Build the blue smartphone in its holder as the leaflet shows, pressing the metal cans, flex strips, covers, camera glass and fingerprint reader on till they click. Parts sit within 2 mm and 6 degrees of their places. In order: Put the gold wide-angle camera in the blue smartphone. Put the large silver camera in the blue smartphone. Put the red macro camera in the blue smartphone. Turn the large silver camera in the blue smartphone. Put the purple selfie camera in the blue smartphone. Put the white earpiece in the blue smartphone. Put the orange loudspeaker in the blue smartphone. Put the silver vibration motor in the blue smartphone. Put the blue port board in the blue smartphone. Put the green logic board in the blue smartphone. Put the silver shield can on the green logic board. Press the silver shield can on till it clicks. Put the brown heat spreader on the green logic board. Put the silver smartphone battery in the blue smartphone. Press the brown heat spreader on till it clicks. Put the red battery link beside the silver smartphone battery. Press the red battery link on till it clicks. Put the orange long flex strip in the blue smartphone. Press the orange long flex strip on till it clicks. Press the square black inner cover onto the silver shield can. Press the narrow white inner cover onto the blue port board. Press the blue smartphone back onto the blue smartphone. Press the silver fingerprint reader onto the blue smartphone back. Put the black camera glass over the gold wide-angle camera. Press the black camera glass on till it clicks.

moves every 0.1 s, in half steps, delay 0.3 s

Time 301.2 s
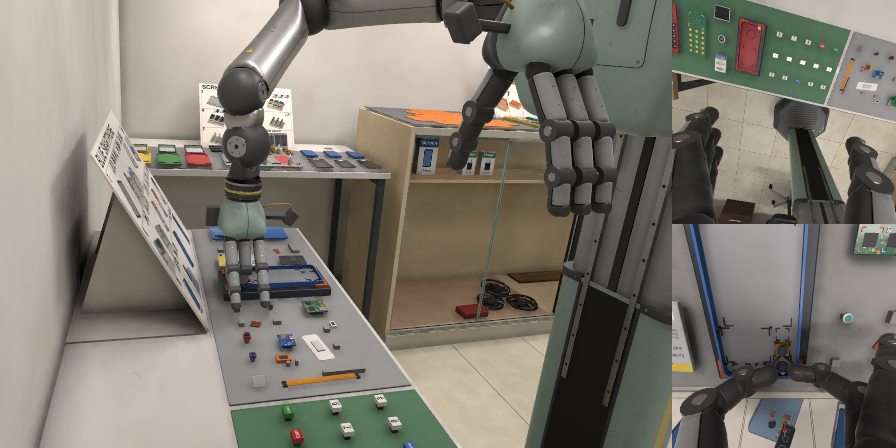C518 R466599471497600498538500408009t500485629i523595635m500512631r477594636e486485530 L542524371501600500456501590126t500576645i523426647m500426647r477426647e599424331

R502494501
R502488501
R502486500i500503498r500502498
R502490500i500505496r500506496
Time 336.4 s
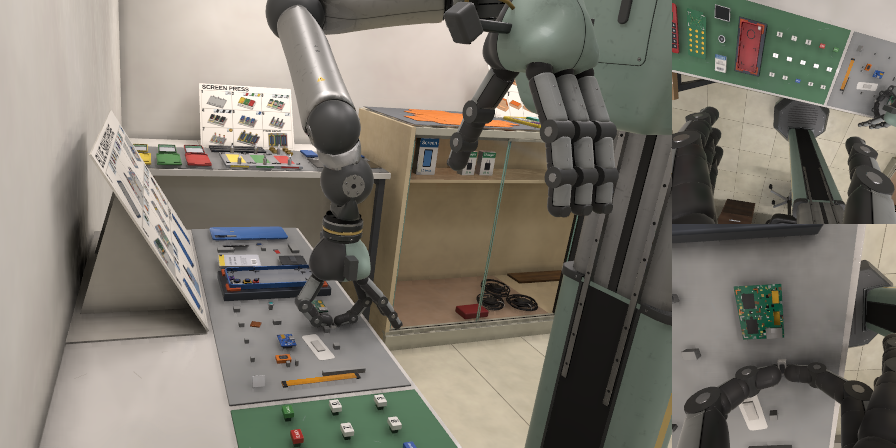C518 R508605449500600500595500532002t500488629i523597634m500508631r477597634e483489503 L542524371501600500456501590126t500576645i523426647m500426647r477426647e599424331

Ri500501499r500501499
R500492502
R502482501i500499500r500502498
R502476501r500499500
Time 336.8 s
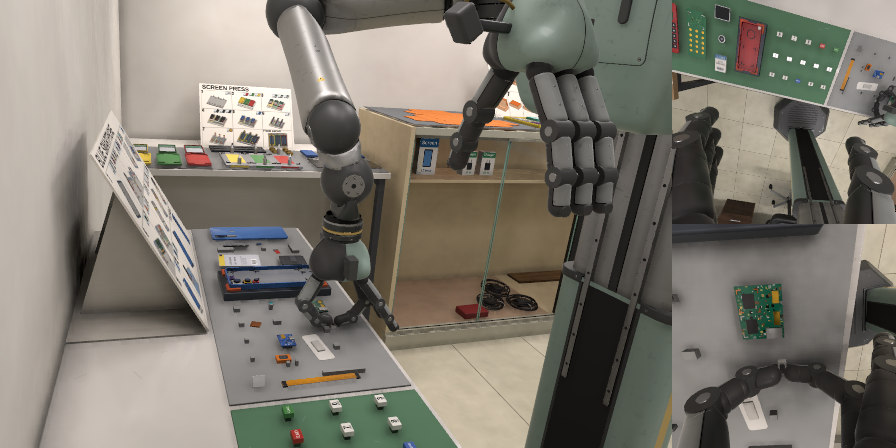C518 R508605449500600500595500532002t500488629i523592638m500508631r477593637e483489503 L542524371501600500456501590126t500576645i523426647m500426647r477426647e599424331

R502478500
R500484500i500499501r500497502
hold
hold
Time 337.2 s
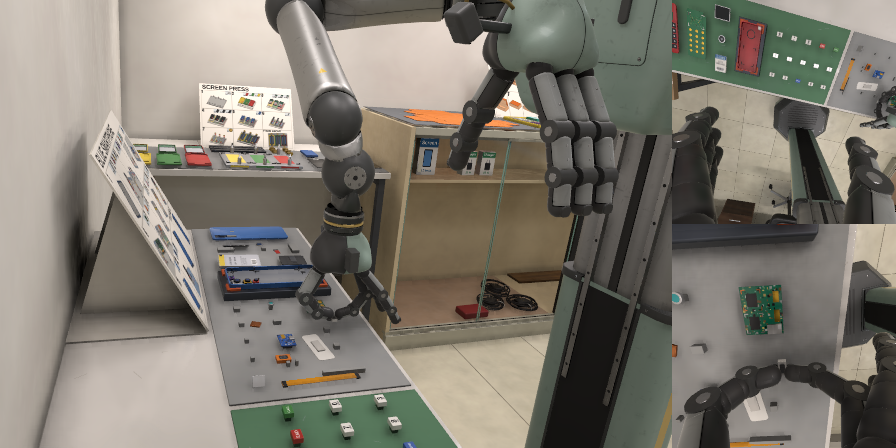C518 R508602449500600500595500532002t500488629i523591638m500508631r477593637e483487503 L542524370501600500456501590126t500576645i523426647m500426647r477426647e599424331

R502498501
hold
R502490501
R500478500
R488470509501500498500
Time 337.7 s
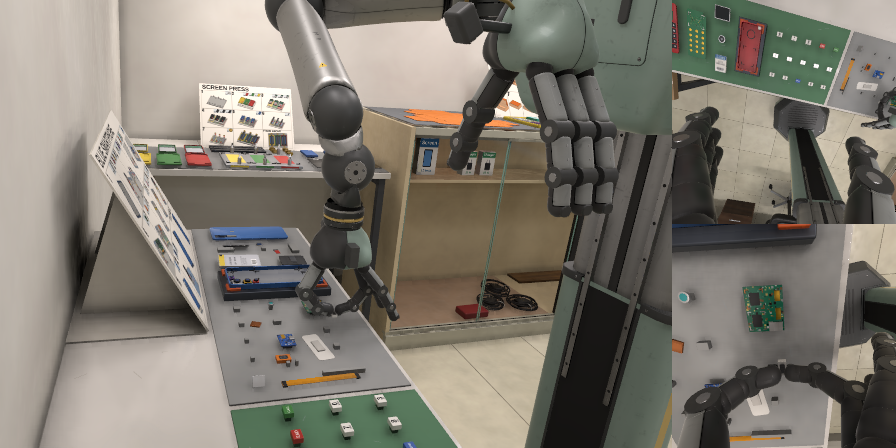C518 R508600449500600500595500532002t500488629i523591638m500508631r477591638e483486503 L542524370501600500456501590126t500576645i523426647m500426647r477426647e599424331

R465472525501500496500
R440480542502502493500
R421490555501502489500
R411496562503502487500e505480559
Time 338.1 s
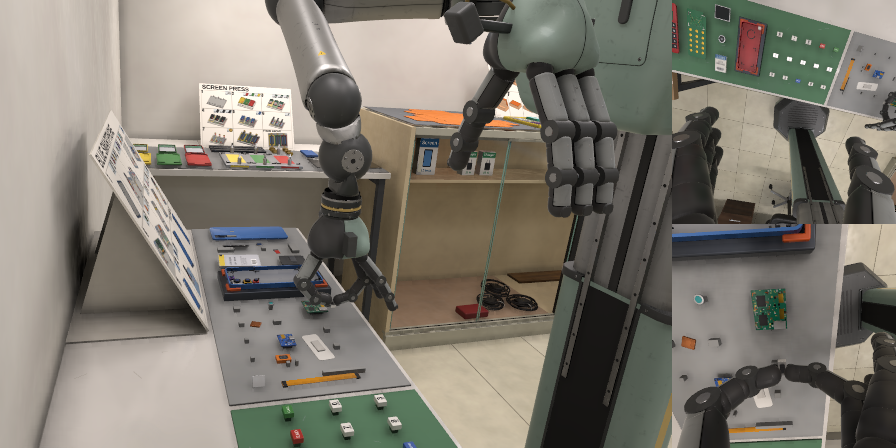C518 R505596450501600501595499532002t500488629i523591638m500508631r477591638e482484505 L542524370501600500456501590126t500576645i523426647m500426647r477426647e599424331

R406500567503502487500e506484548
R409498562501502487500e504486534
R412498560501502489500
R421498553502502491500
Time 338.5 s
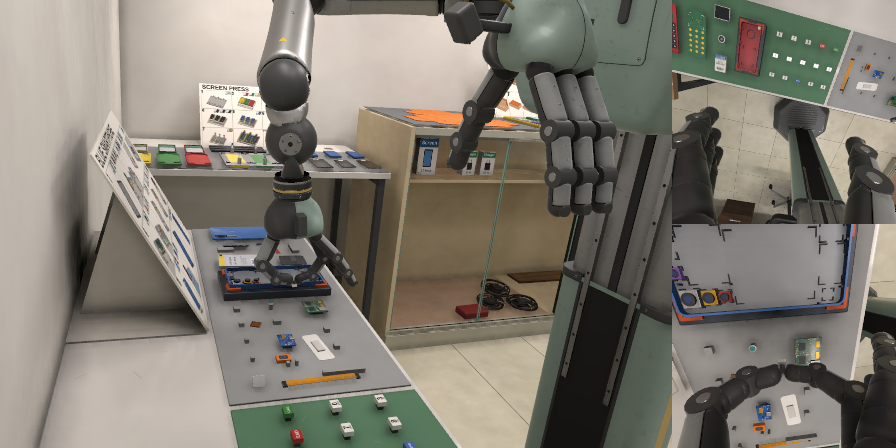C518 R488594462509600502595490530002t500488629i523591638m500508631r477591638e483479518 L542524371501600500456501590126t500576645i523426647m500426647r477426647e599424331

R432498548502500491500
R444502541502500493500
R458508529503500495500
R474514519
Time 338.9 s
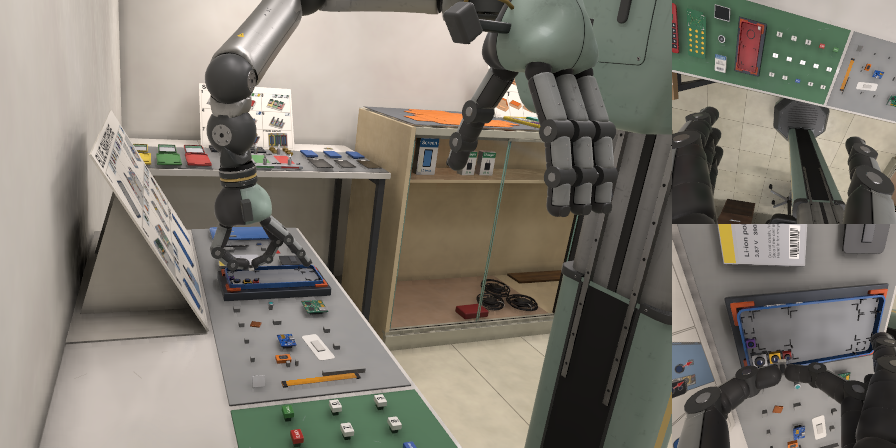C518 R470594475518598503594482529002t500488629i523591638m500508631r477591638e484477524 L542524371501600500456501590126t500576645i523426647m500426647r477426647e599424331

R490516509e498524490
R500512502500502500500e501524498
hold
R502498500500500500500
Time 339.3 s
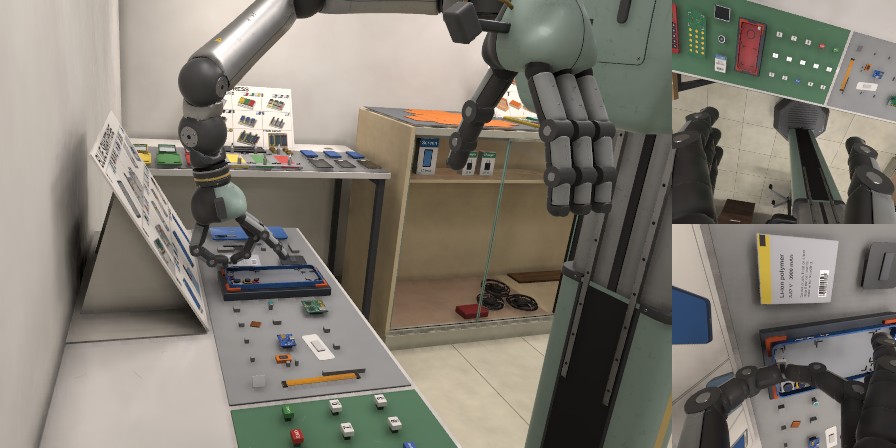C518 R462596481522598504593478529002t500488629i523591638m500508631r477591638e483478522 L542524371501600500456501590126t500576645i523426647m500426647r477426647e599424331

hold
hold
R504502501500500498500
R504506501
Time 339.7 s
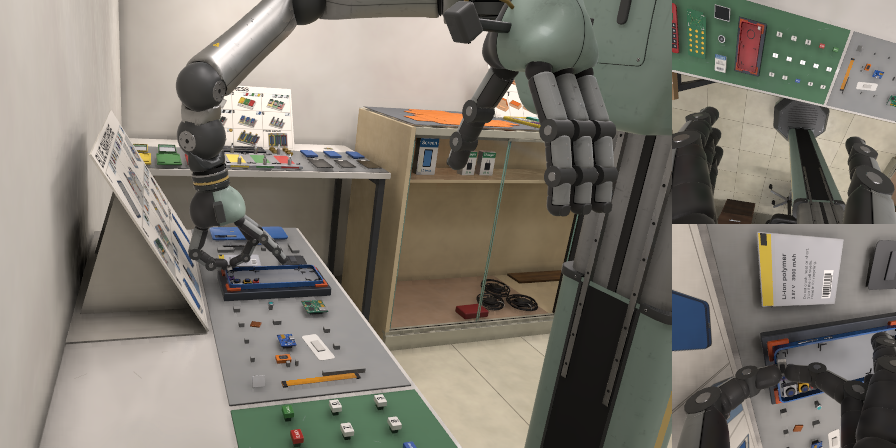C518 R462597480522597504593478528002t500488629i523591638m500508631r477591638e484481523 L542524371501600500456501590126t500576645i523426647m500426647r477426647e599424331

R502506501t500502499m500495497
hold
R502500500
hold
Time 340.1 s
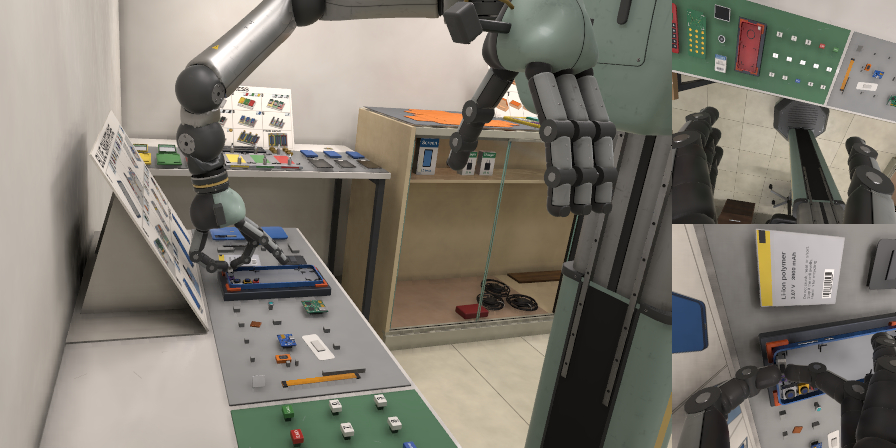C518 R462598481523597504593477529002t500488629i523591638m500508631r477591638e484482522 L542524371501600500456501590126t500576645i523426647m500426647r477426647e599424331

hold
Rt500502499m500497498
Rt500501500m500499500
Rt500499500m500501500
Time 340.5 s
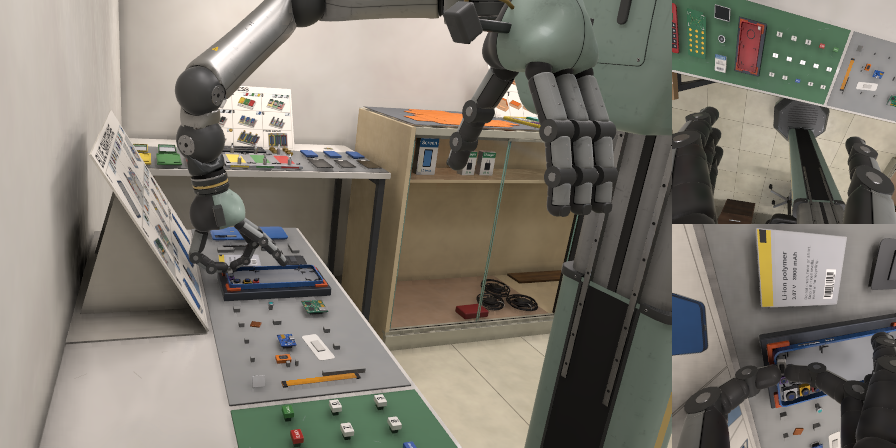C518 R462599481523597504593477528002t500488629i523591638m500508631r477591638e484482522 L542524371501600500456501590126t500576645i523426647m500426647r477426647e599424331

hold
Rt500498500m500501500
R502498501500500498500t500498500m500502500
Rt500497500m500502500
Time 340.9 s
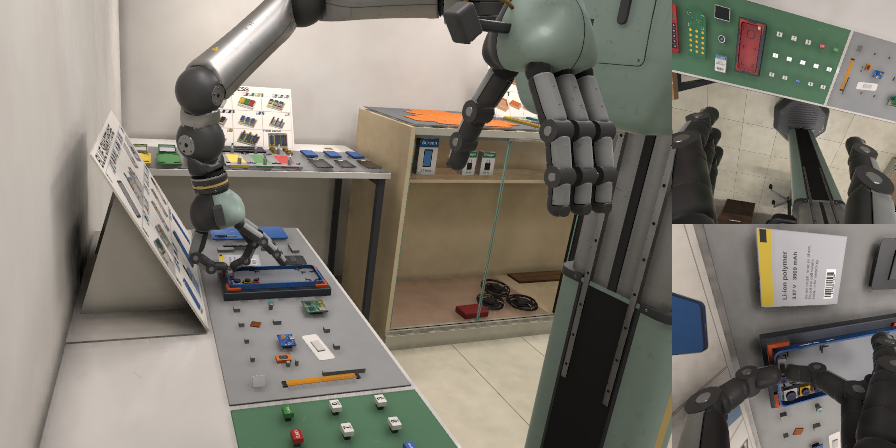C518 R462599481523597504593477529002t500488629i523591638m500508631r477591638e484482522 L542524371501600500456501590126t500576645i523426647m500426647r477426647e599424331

hold
hold
hold
R502494500
R502488500
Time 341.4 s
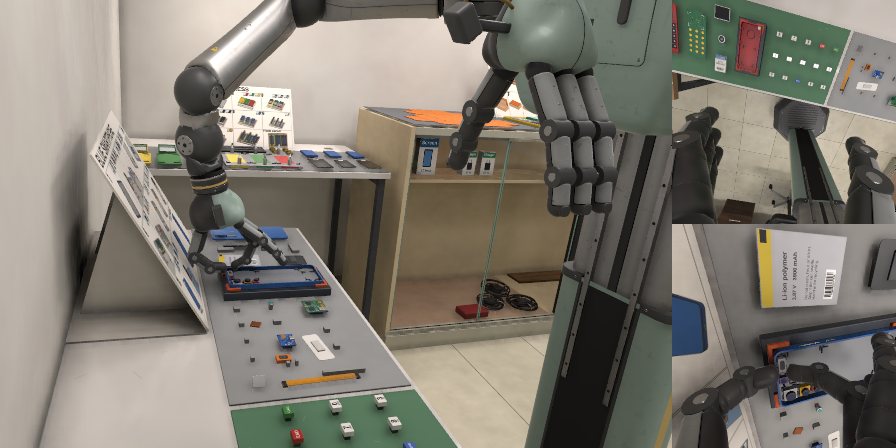C518 R462599481524597503593476529007t500485629i523591638m500510631r477591638e484482522 L542524371501600500456501590126t500576645i523426647m500426647r477426647e599424331

R502488500t500501500i500505497m500501500r500505497
R504490499i500508494r500508494
Ri500509493r500509493
Rt500501500r500507494
Ri500507494
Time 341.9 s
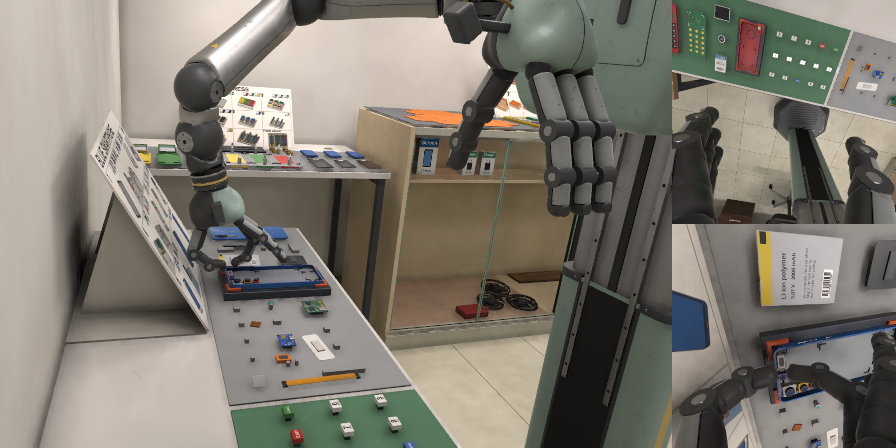C518 R462597480524597503593476529008t500485629i523592638m500511631r477592638e484481522 L542524371501600500456501590126t500576645i523426647m500426647r477426647e599424331

hold
R502496500t500499500i500504496m500502500r500502499
R506490492499500502500t500495500i500502498m500506500
R515484478499500504500t500493500m500508500
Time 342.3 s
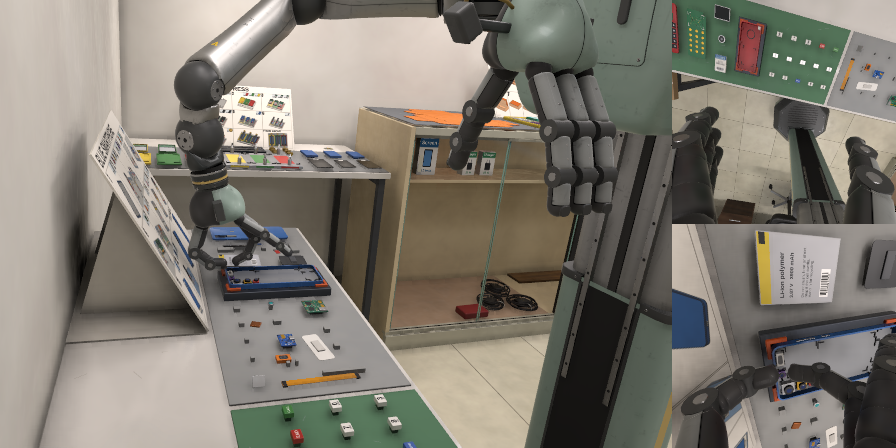C518 R462597480524597503593476529007t500486629i523598633m500511631r477601631e484481522 L542524371501600500456501590126t500576645i523426647m500426647r477426647e599424331

R527486452500500506500
R539492426498500509500r500501498
R547496410499500511500
R553498400499502511500r500503497
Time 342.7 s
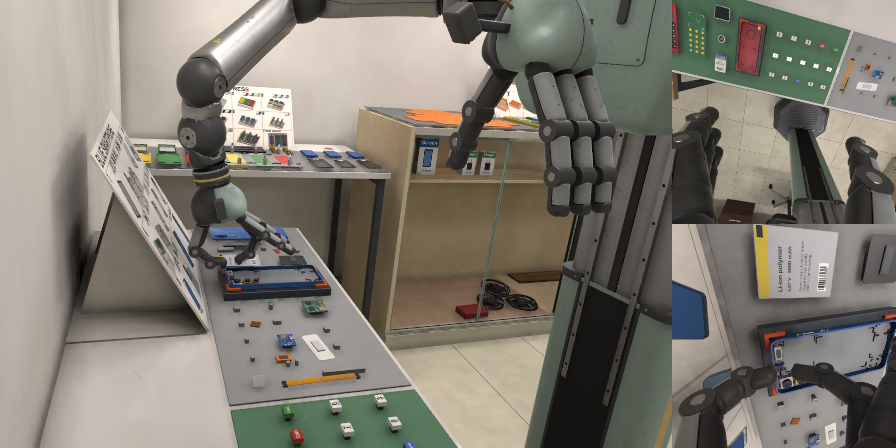C518 R463595478523597503593478529015t500483629i523602630m500516631r477602630e484480523 L542524371501600500456501590126t500576645i523426647m500426647r477426647e599424331

R555498399499502511500
R555498399499500513500r500504496e498506426
R553498402499500513500r500504496e500506419
R552498402499500513500e505510414
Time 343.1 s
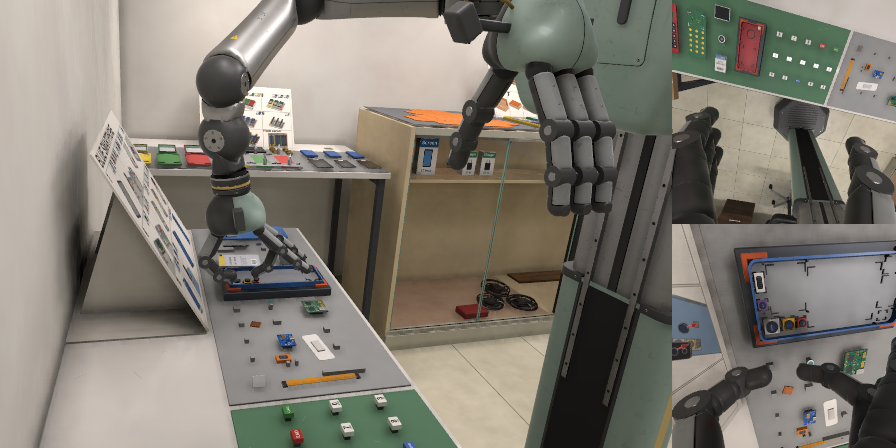C518 R472594460515599502595485528022t500480629i523602629m500519631r477599632e483481515 L542524371501600500456501590126t500576645i523426647m500426647r477426647e599424331

R549498409499502511500e509514421
R545500416497502511500e512512425
R537508433498500509500
R527512452500500506500
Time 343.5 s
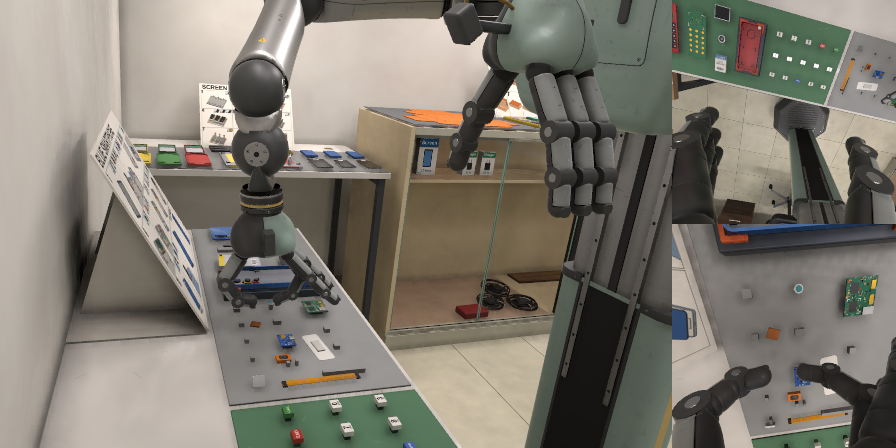C518 R483594438506600502596493528023t500479629i523602629m500519631r477600632e483483498 L542524371501600500456501590126t500576645i523426647m500426647r477426647e599424331

R514518476
R505520495
R501512504
hold
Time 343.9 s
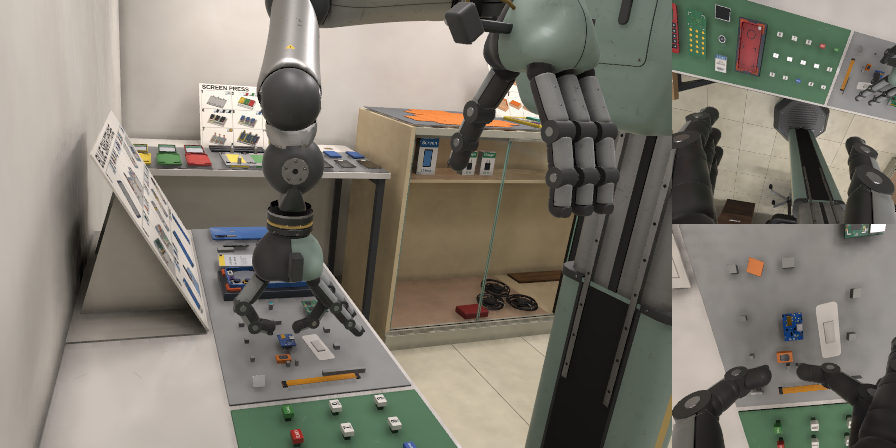C518 R490596422500600501596500527023t500479629i523602629m500519631r477600632e485486484 L542524370501600500456501590126t500576645i523426647m500426647r477426647e599424331

hold
hold
R500506502
R500516502
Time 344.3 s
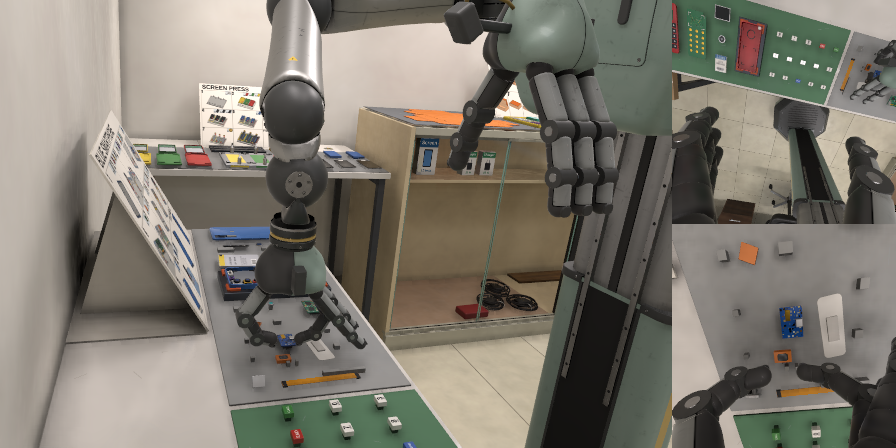C518 R491599422500600501596500527023t500479629i523602629m500519631r477600632e486488483 L542524370501600500456501590126t500576645i523426647m500426647r477426647e599424331

R502522501
R500520502
R500514502
R502508501
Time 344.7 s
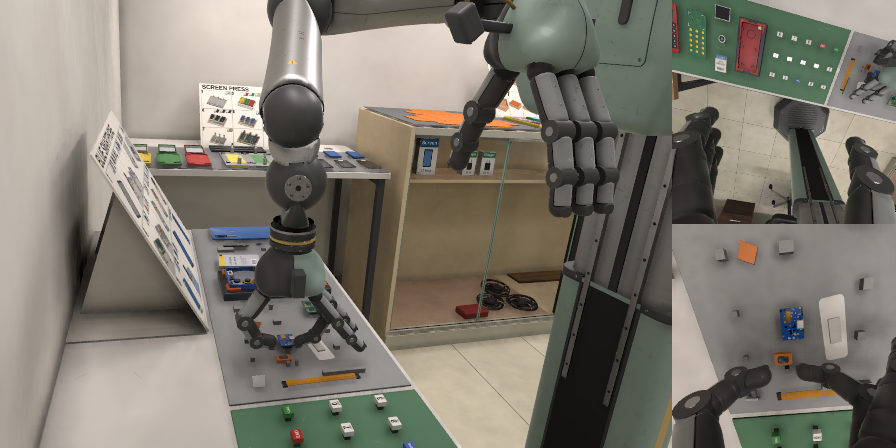C518 R490601421500600501596500527023t500479629i523602629m500519631r477600632e486489482 L542524370501600500456501590126t500576645i523426647m500426647r477426647e599424331

R502504501
hold
hold
hold
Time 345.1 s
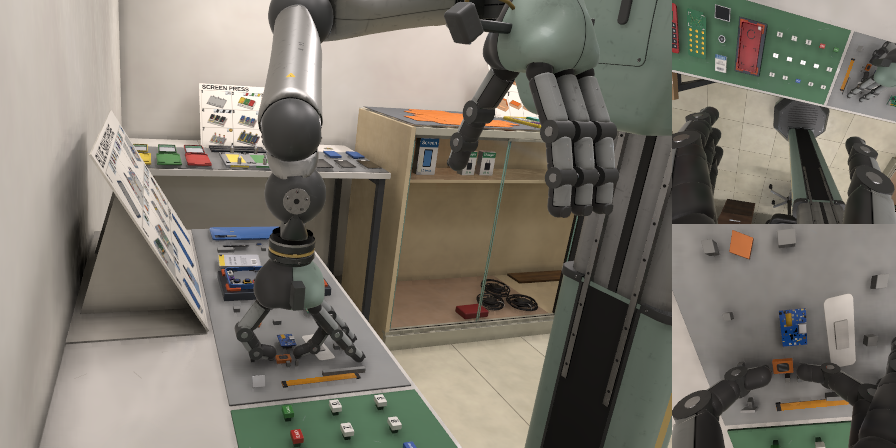C518 R490604421500600501596500527023t500479629i523602629m500519631r477600632e487492482 L542524370501600500456501590126t500576645i523426647m500426647r477426647e599424331

hold
hold
R501498504
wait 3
R500500502t500503500m500496500r500503497
Rt500505500m500495500
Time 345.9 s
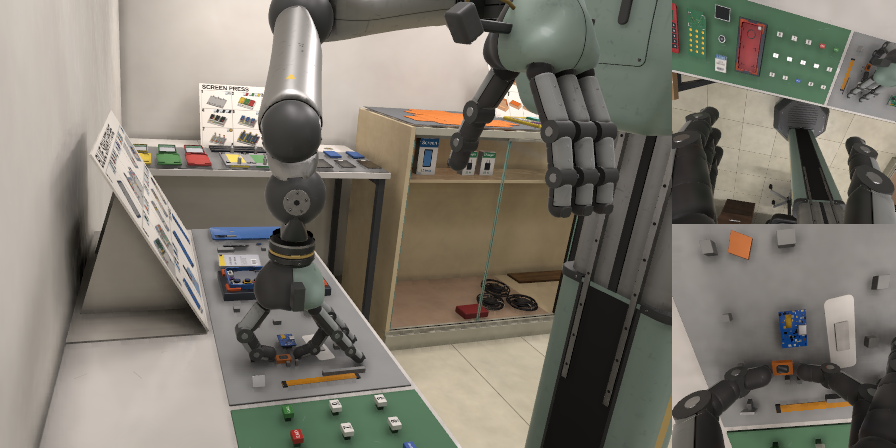C518 R490605422500600501596500527023t500479629i523602629m500519631r477600632e487492482 L542524370501600500456501590126t500576645i523426647m500426647r477426647e599424331

Rm500495500
Rt500504500m500495500r500503497
Rt500503500m500495500
Rt500499499m500497498r500503497
Rt500501498i500495504m500495497r500501499
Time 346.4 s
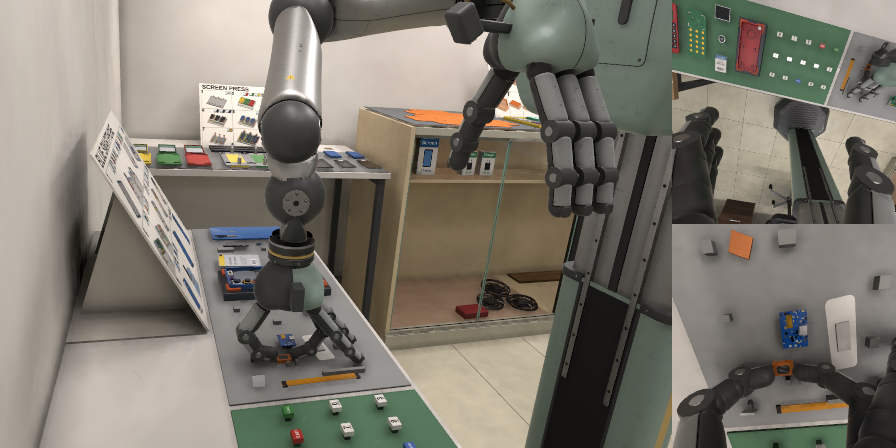C518 R490605422500600501596500527015t500483629i523602629m500515631r477599632e487492482 L542524370501600500456501590126t500576645i523426647m500426647r477426647e599424331

Ri500494505r500497502
R502488501t500504498i500494505m500495498r500496503
R502476501i500494505r500496503
R500474502i500494505r500498501
R500480502i500493505
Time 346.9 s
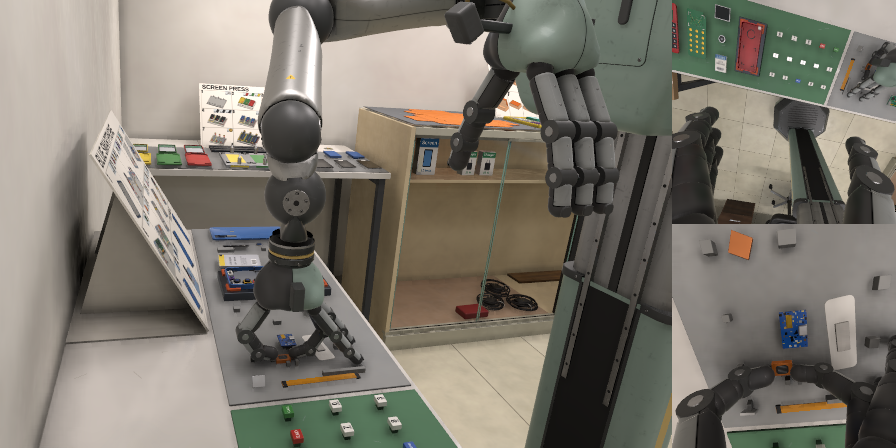C518 R490605422500600501596500527014t500482629i523599632m500514630r477597634e487492482 L542524370501600500456501590126t500576645i523426647m500426647r477426647e599424331

R500486502
Ri500497502r500502498
Ri500497502
hold
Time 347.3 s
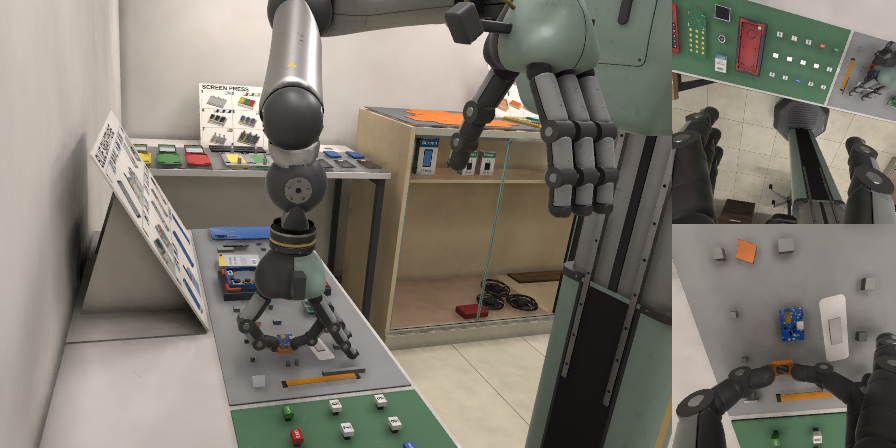C518 R490600422500600501596500527014t500482629i523593637m500514631r477589640e486489483 L542524370501600500456501590126t500576645i523426647m500426647r477426647e599424331

R502496501
R502484501
R502472508
R503470534500500498500
R503478567499500496500
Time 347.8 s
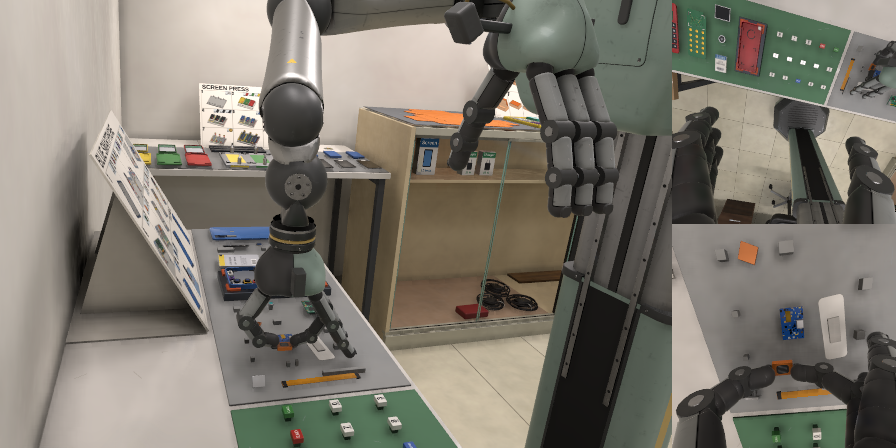C518 R490600422500600501596500527014t500482629i523588641m500514631r477586642e486489483 L542524370501600500456501590126t500576645i523426647m500426647r477426647e599424331

R504488596499500494500e483482589
R506496612500498492500
R507498616499498490500
R506500614499500490500
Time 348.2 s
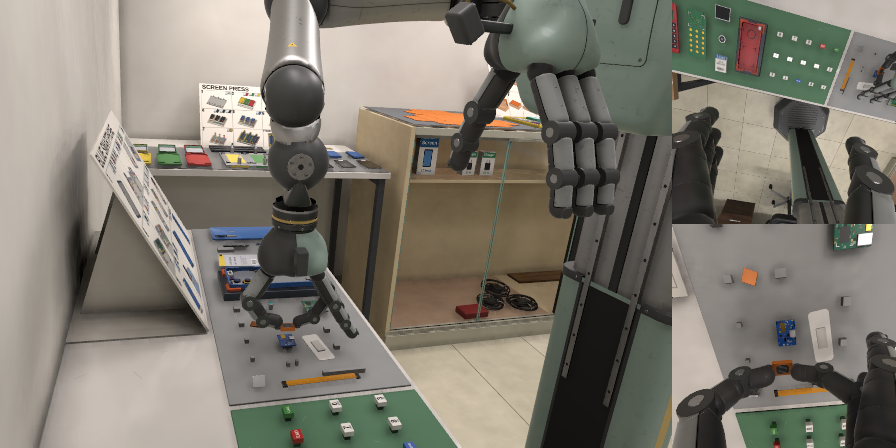C518 R491594428501600501596499527014t500482629i523587641m500514631r477586642e484485491 L542524370501600500456501590126t500576645i523426647m500426647r477426647e599424331

R507500616502500491500
R506498614502498491500
R506498612500498492500e522486595
R507500608500500494500
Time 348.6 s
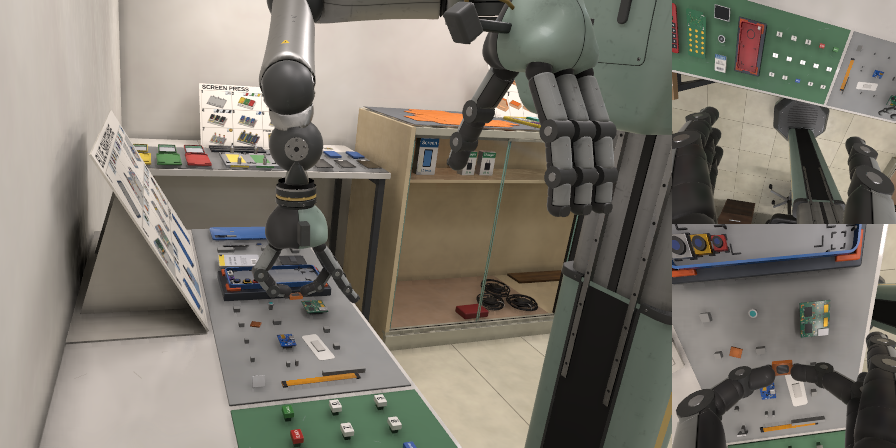C518 R492594450507600500596494528014t500482629i523587641m500514631r477586642e483483514 L542524371501600500456501590126t500576645i523426647m500426647r477426647e599424331

R506500597500500494500
R504500581500498494500
R505504567500498494500
R504510547501500496500
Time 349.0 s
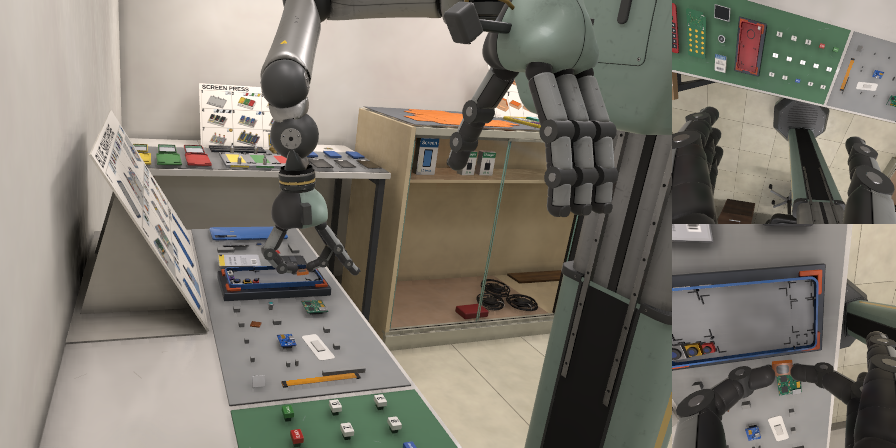C518 R494594477513599500595487529014t500482629i523587641m500514631r477586642e488480537 L542524371501600500456501590126t500576645i523426647m500426647r477426647e599424331

R504514526
R502514508
R502510500
hold
